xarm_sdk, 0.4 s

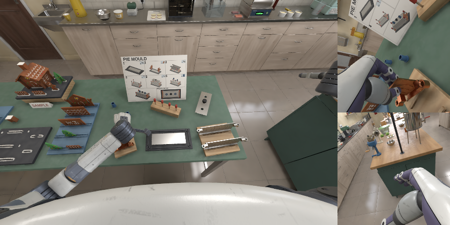R 429 -533 439, 76 -26 -60, -34 -94 -3, 96, tips 15 -12 123, 21 106 124, 4 106 125, -13 107 122, -28 104 102. L 472 225 110, 8 42 -90, -100 0 -9, 0, tips 15 -38 124, 24 -51 126, 6 -53 125, -9 -40 59, -21 -40 54. Base. Head -3 55. Camera 122 -4 725, 57 -3 -82, -5 -100 0
right.set_servo_cartesian([429.4, -533.0, 438.7, -176.9, -53.4, -22.4])
right.set_gripper_position(850)
right.move_thumb(14.9, -12.0, 123.1)
right.move_index(21.1, 105.6, 124.2)
right.move_middle(3.9, 106.3, 125.3)
right.move_ring(-12.6, 106.7, 121.6)
right.move_little(-28.1, 104.4, 102.2)
left.set_servo_cartesian([472.1, 225.3, 109.8, -174.2, 24.8, -87.6])
left.set_gripper_position(0)
left.move_thumb(15.0, -38.3, 124.1)
left.move_index(24.4, -51.4, 125.5)
left.move_middle(5.9, -52.9, 125.0)
left.move_ring(-9.4, -39.7, 59.0)
left.move_little(-21.0, -39.7, 53.5)
base.move(0.0, 0.0, 0.0)
head.move(-2.9, 55.1)

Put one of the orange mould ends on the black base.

right.set_servo_cartesian([429.5, -533.1, 438.6, -176.9, -53.4, -22.4])
left.set_servo_cartesian([464.0, 198.1, 108.7, -174.2, 24.5, -105.3])
left.move_thumb(16.9, -56.6, 116.9)
left.move_index(21.3, -41.4, 121.4)
left.move_middle(5.4, -44.4, 120.7)
left.move_ring(-10.3, -41.4, 56.5)
left.move_little(-20.9, -40.5, 51.8)
base.move(0.0, 0.1, 0.0)
head.move(-3.0, 55.0)
